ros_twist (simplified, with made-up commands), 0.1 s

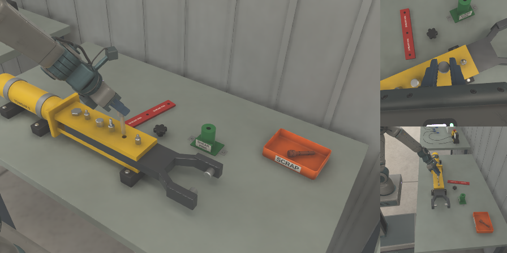R 522 23 197, 54 -21 -81, -37 -93 -1, 21. Base. Camera -62 -509 764, 68 38 -63, 51 -86 3

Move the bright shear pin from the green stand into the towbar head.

twist: {linear: {x: 0.004, y: -0.005, z: -0.022}, angular: {x: -0.04, y: 0.01, z: 0.00}}
gripper: {position: 0.000}
cmd_vel: {linear: {x: 0.000, y: 0.000}, angular: {z: 0.00}}
